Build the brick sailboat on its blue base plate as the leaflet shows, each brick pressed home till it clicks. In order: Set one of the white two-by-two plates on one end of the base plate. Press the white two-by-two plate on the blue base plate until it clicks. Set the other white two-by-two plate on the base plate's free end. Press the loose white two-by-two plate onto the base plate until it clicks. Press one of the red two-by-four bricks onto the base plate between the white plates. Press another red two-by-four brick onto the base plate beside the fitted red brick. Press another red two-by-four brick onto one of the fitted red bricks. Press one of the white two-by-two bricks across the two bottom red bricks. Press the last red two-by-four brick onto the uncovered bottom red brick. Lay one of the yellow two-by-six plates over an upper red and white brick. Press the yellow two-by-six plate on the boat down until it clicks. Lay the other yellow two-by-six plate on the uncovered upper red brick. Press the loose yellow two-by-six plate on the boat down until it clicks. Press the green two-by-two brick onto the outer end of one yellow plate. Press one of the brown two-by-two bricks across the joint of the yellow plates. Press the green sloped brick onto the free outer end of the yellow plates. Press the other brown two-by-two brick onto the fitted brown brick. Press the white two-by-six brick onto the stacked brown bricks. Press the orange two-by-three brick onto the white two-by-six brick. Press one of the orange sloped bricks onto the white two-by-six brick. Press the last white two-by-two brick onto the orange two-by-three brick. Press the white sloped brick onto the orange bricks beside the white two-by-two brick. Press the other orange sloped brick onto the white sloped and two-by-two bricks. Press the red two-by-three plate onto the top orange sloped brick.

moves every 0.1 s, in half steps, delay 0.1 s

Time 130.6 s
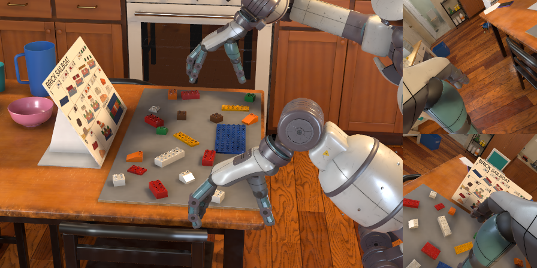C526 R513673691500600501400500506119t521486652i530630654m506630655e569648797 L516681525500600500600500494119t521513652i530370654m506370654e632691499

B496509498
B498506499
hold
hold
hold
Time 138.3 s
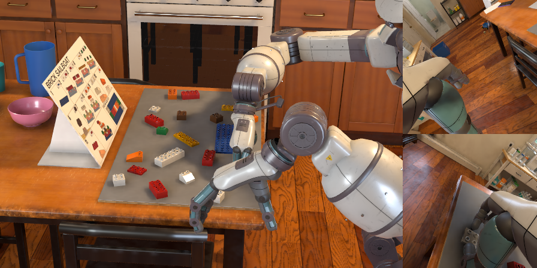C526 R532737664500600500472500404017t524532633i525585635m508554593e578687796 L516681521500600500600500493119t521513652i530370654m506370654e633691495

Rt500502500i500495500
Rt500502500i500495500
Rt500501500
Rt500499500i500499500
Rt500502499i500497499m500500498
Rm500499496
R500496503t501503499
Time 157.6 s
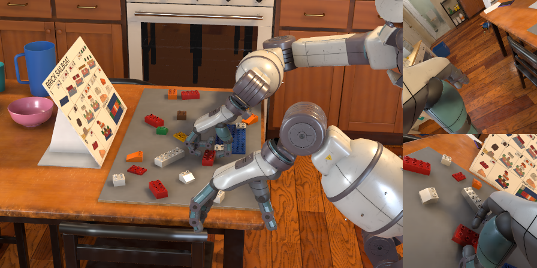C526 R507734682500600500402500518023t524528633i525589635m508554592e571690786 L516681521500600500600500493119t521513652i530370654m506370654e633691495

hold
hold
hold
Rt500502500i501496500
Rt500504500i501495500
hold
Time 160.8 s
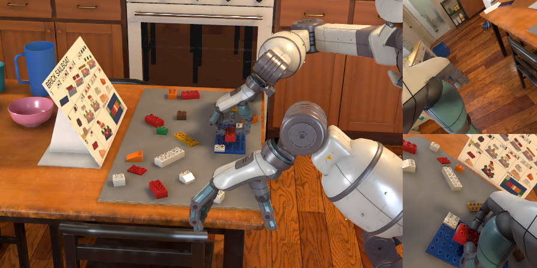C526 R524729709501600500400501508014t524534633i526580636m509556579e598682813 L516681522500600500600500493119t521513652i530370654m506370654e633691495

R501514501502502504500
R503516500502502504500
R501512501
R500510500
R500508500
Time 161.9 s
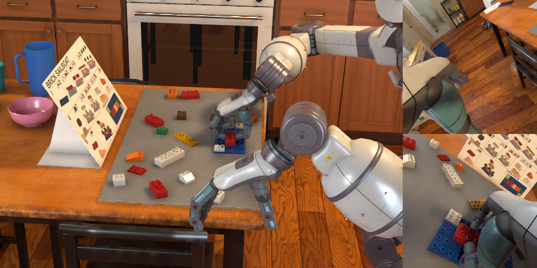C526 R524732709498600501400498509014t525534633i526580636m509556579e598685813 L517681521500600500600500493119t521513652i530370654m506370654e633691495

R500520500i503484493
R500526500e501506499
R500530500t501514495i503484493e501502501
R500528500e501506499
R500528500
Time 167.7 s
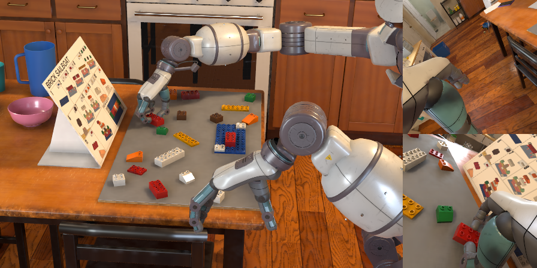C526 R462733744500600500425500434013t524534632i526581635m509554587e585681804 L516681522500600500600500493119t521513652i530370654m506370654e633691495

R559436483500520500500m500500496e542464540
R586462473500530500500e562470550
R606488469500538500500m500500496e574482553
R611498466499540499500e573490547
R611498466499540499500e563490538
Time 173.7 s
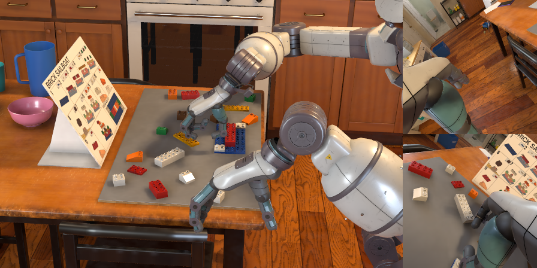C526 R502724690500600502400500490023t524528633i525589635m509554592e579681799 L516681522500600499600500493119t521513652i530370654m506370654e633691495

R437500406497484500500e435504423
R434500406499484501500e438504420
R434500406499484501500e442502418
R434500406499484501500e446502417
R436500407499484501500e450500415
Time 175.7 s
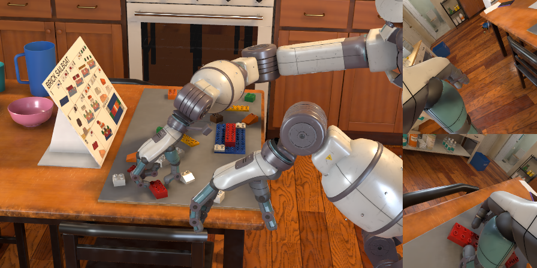C526 R470733639500600500408500462023t524528633i525589635m509554593e550685751 L516681521500600500600500493119t521513652i530370654m506370654e633691495

R500508500
R500504500
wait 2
Rt500502500i500499500
Rt500505500i500495500
hold
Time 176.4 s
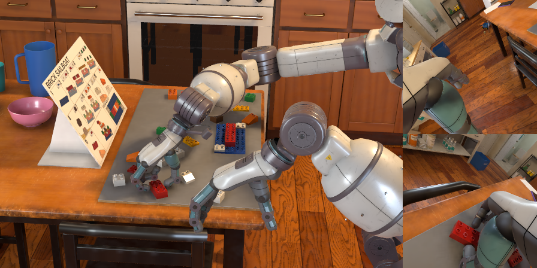C526 R470735639500600500408500462022t524528633i525588635m509554593e550687751 L516681521500600500600500493119t521513652i530370654m506370654e633691495

Ri500496500
Rt500502500i500496500
Ri500496500
Rt500502500i500496500
Rt500500499i500499499
Rt501504498i501495498m500500497
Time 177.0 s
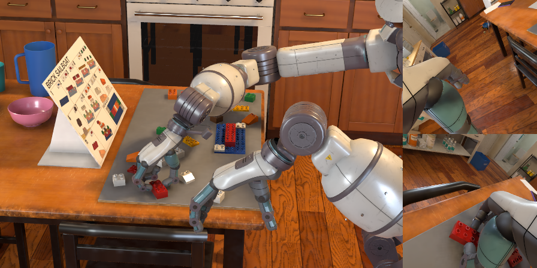C526 R470735639500600500408500462015t524533633i526582635m509554593e550687751 L516681521500600500600500493119t521513652i530370654m506370654e633691495

Rt501509497i502491496m500499496
R500498500t501510497i502490496
R500484500t501511497i502489496m500500496
R501468501m500500496e496478504
R511444515501502501500m500500496e498468520
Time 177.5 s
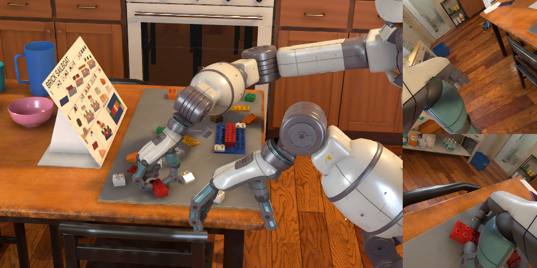C526 R470733639500600500408500462013t524534633i526581635m509554588e550686751 L516681521500600500600500493119t521513652i530370654m506370654e633691495

R524432533501506501500t501511496m500500496e505466537
R546448557500510500500m500500496e519478560
R561474576499514499500e532492578
R568494588500518497500m500500497e541502586
R570498590500518497500e544502585
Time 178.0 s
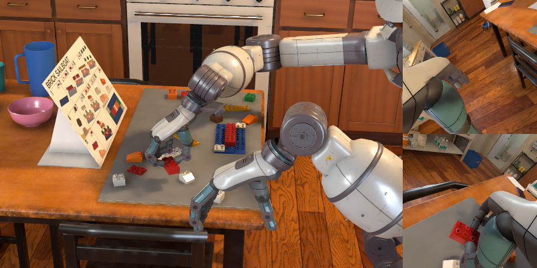C526 R480722652499600499405499469012t524535633i526581635m509554582e553681762 L516681521499600500600501493119t521513652i530370654m506370654e633691495

R571498588501518499500m500501498e548500584
R571500588501518499500e551500581
R571498588500518497500m500502498e555498579
R571500591500518497500e558498576
R570498590501518499500e562496575
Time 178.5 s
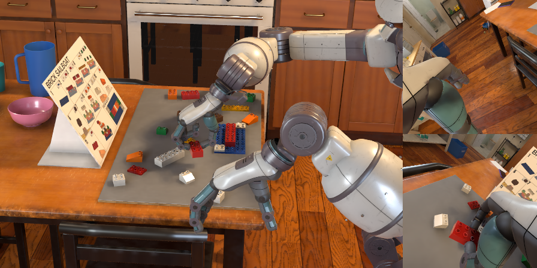C526 R498721674499600499401499485013t524535633i526581635m509555579e566681784 L516681521499600500600501493119t521513652i530370654m506370654e633691495

R571498588501518499500e565494572
R571498588500518497500e569490570
R571500588501518496500e572488570
R570500590503518497500
R564504582501516499500
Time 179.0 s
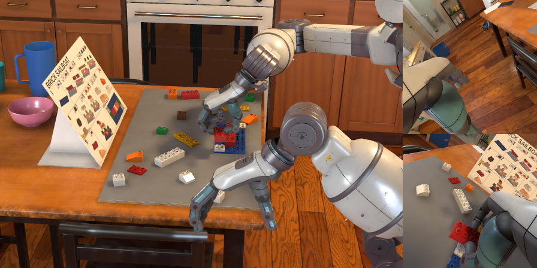C526 R516721697499600499400499501013t524535633i526581635m509556578e584679803 L516681521499600500600501493119t521513652i530370654m506370654e633691495

R544518556501510499500
R521530527501506499500
R505528507
R500518500
hold
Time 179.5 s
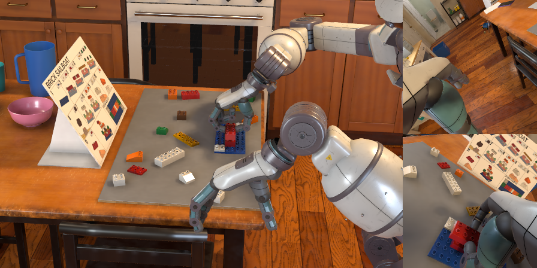C526 R524725707499600500400499508013t524535633i526581635m509556578e596680812 L516681521500600500600500493119t521513652i530370654m506370654e633691495

hold
hold
hold
R501506501500502500500
R503510503499504501500
R503512503
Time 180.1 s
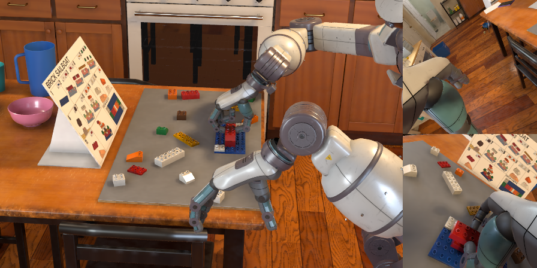C526 R524726707499600500400499509013t524535633i526581635m509556578e596681812 L516681521500600500600500493119t521513652i530370654m506370654e633691495

R500508500
R500506500
R500504500
hold
hold
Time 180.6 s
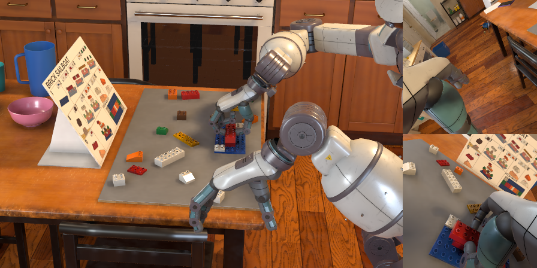C526 R524728707499600499400499510013t524535633i526581635m509556578e596682812 L516681521500600500600500493119t521513652i530370654m506370654e633691495

R500506500
R500508500
R500510500
hold
R500510500t501510497
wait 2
R500510500t502511497i502487495
R500512500t502512496i502486494e500498500
Re500498500
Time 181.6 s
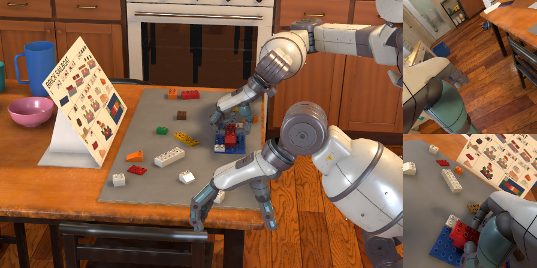C526 R524728707498600499401498510013t524535632i526581635m509556578e597682812 L517681521499600500600500493119t521513652i530370654m506370654e633691495

hold
hold
R500514500t502513496i502485494
hold
hold
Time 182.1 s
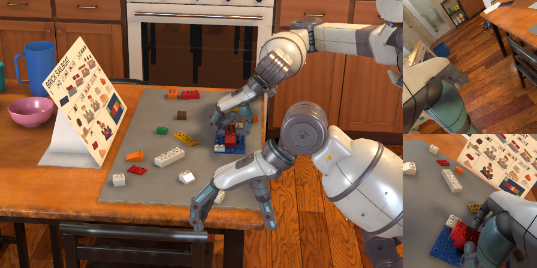C526 R524729707498600499400498510013t524535632i526581635m509556578e597681812 L517681521499600500600501493119t521513652i530370654m506370654e633691495

Rt502514496
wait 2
R500516500
R500520500
R500520500
R500522500
hold
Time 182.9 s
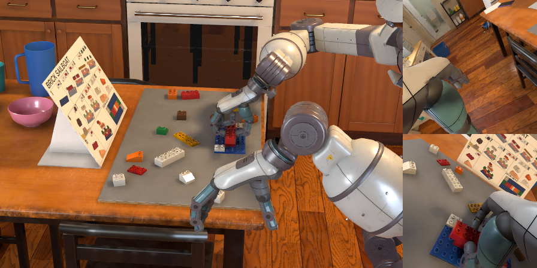C526 R524729707498600499401498510013t524534632i526581635m509556578e597682812 L517681521499600500600501493119t521513652i530370654m506370654e633691495

R500522500
R500522500501500499500
hold
Rt501511497i502489496
R500516500t500504499i500496499
R500510500t500499500i500500501
R500506500i500501500
R500502500t500498500
R500498500t500498500i500501499
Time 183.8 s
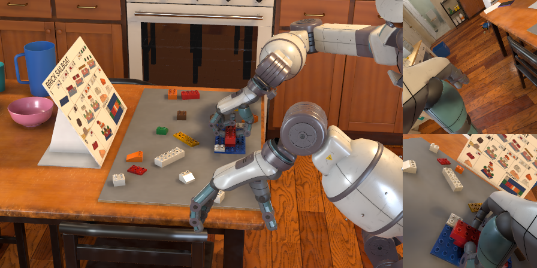C526 R524730707498600500400498510015t524534632i526582635m509556578e596682812 L516681521500600500600500493119t521513652i530370654m506370654e633691495

R500494500t500496501i499503500
R500482500t500493502i499506500m500499504
R500468497t500495501m500498508
R496454475500504500500t500498500m500498509e465482482
R490452445500506500500m500499509e434486457
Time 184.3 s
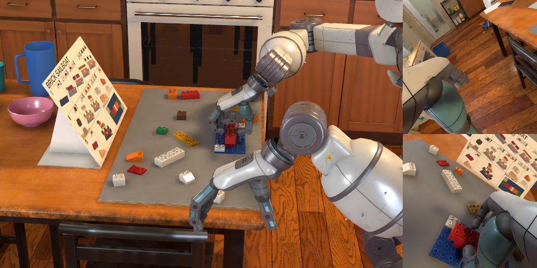C526 R524726707498600500400498510024t524527634i525588635m509555582e596681812 L516681522500600500600500493119t521513652i530370654m506370654e633691495

R486470414500510500500m500500507e407502427
R482494395501514499500e393518404
R481508386501514499500e392524390
R483508385501514499500e400522384
R484506386500514500500e411520380
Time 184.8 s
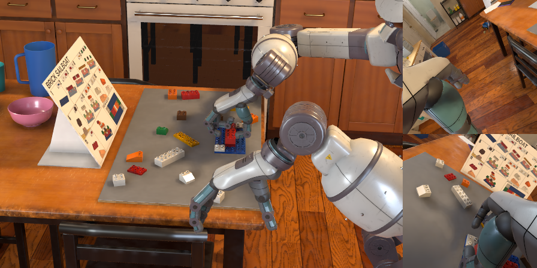C526 R521721686499600500402499519023t524527633i525589635m509554592e574682793 L516681521500600499600500493119t521513652i530370654m506370654e633691495

R483506385500516500500e417496380
R483508385500514500500e420454385
R481506386500514500500e425420386
R483506388500514500500e432406385
R484506389499514499500e443404378
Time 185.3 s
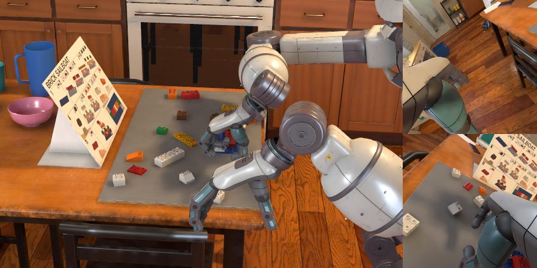C526 R516723656500600500405500532023t524527633i525589635m509554592e552676762 L516681522500600499600500493119t521513652i530370654m506370654e633691495

R484512395499514499500e457430381
R484518405500512500500e470472393
R489526434500508500500e483508426
R495528466499504501500e494518462
R498518490
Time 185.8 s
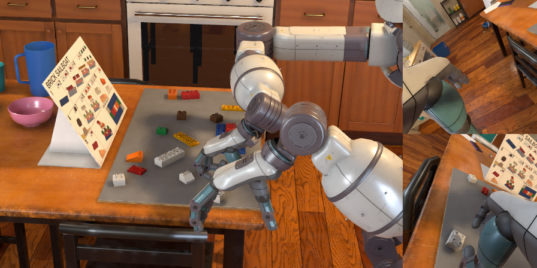C526 R513727631501600501409500542024t524527633i525589635m509554592e542663734 L517681521500600499600500493119t521513652i530370654m506370654e633691495

hold
hold
hold
R498506496
R495512493500502500500
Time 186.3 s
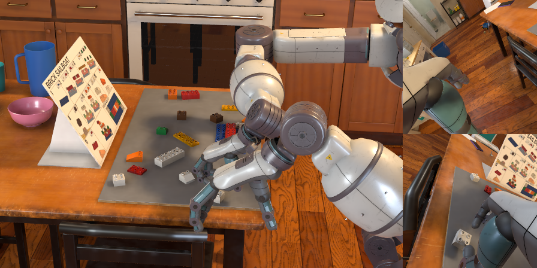C526 R513729630500600500410500543024t524527633i525589635m509554592e542665733 L516681521500600500600500493119t521513652i530370654m506370654e633691495

R497520492
R497526495
R498526496
R499518499
hold
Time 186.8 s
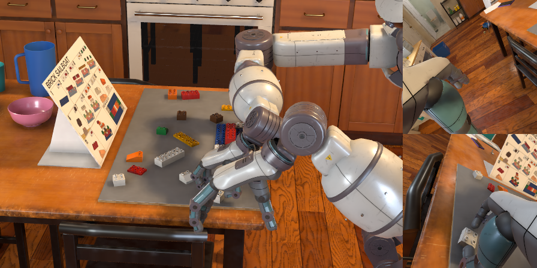C526 R512734629500600500410500544024t524527633i525589635m509554592e542668731 L516681521500600500600500493119t521513652i530370654m506370654e633691495

hold
hold
R500502500t500504500i500497500
Rt500505500i500496500
Ri500496501
Rt500503500i500496501
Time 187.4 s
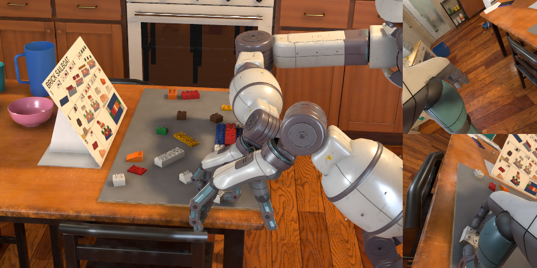C526 R512735628500600500410500544020t524530633i525587635m509554592e542669731 L516681521500600500600500493119t521513652i530370654m506370654e633691495

Ri500495500
Ri501495500
Rt500498500i500499500
Rt501502498i501497498m500500499
Rt501507497i501493496m500500496
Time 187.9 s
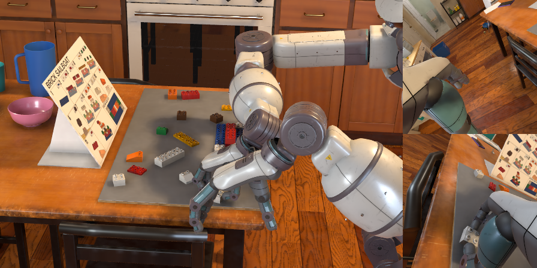C526 R512735628500600500410500544015t524532633i526582636m509554592e542669731 L516681521500600500600500493119t521513652i530370654m506370654e633691495

Rt501511496i502490495
R500492500m500500496
R500476500t501510497i502489496m500500496e499482501
R502454510500498500500m500500496e499468513
R506434529500496500500m500500496e503458535
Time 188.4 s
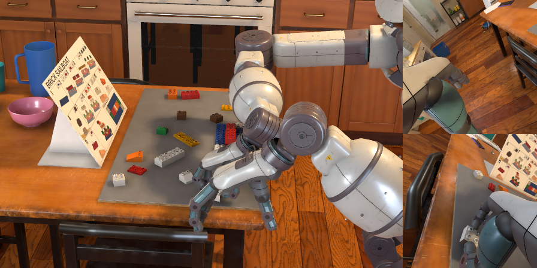C526 R512733628500600500410500544013t525534632i526581634m509554587e542668731 L516681521500600500600500493119t521513652i530370654m506370654e633691495

R510436560500494500500m500500496e509438565
R512458591500490497500e521430597
R516482611500488497500m500500496e533450619
R516490617499486499500e545474629
R517492615500486500500e552488630
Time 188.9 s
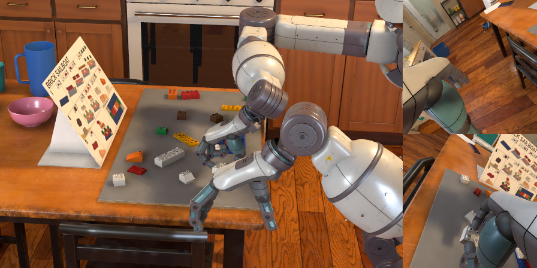C526 R514721645500600500407500537012t525535632i526581635m509554581e546654750 L516681521499600500600501493119t521513652i530370654m506370654e633691495

R517492615501486499500m500502499e559490626
R517492615501488499500e567490622
R517492615501488499500e578506626
R517490615500486500500
R517494615500486497500
